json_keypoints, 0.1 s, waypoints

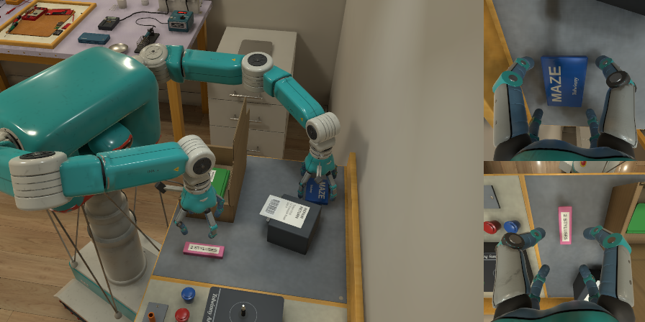R 486 -56 930, 0 0 -100, 35 94 0, 76, tips 0 -45 123, 44 0 123, 0 44 123, -44 0 123. L 627 307 833, 5 4 -100, -36 -93 -5, 114, tips 0 64 124, 62 0 124, 0 -63 124, -63 0 124. Base. Camera 933 -542 1735, -41 61 -68, 82 57 0
{"right": {"points": [485.3, -56.1, 1050.0, 469.1, -100.6, 929.9, 502.1, -11.0, 930.2], "thumb": [0.0, -44.6, 123.2], "index": [44.4, 0.0, 123.0], "middle": [0.0, 44.3, 122.8], "ring": [-44.2, 0.0, 122.8]}, "left": {"points": [620.9, 302.8, 953.0, 602.8, 244.6, 829.9, 650.7, 369.4, 836.6], "thumb": [0.0, 64.1, 124.1], "index": [62.5, 0.0, 124.0], "middle": [0.0, -63.2, 124.4], "ring": [-63.1, 0.0, 124.2]}, "base": [0.0, 0.0, 0.000]}

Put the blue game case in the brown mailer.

{"right": {"points": [485.2, -56.5, 1050.2, 469.4, -101.4, 930.1, 501.1, -11.1, 930.3], "thumb": [0.0, -44.7, 123.2], "index": [45.0, 0.0, 122.8], "middle": [0.0, 44.6, 122.9], "ring": [-44.6, 0.0, 122.9]}, "left": {"points": [620.1, 302.8, 933.8, 604.2, 247.3, 810.8, 648.7, 366.4, 817.2], "thumb": [0.0, 61.2, 123.1], "index": [60.0, 0.0, 122.9], "middle": [0.0, -60.9, 123.3], "ring": [-60.7, 0.0, 123.1]}}
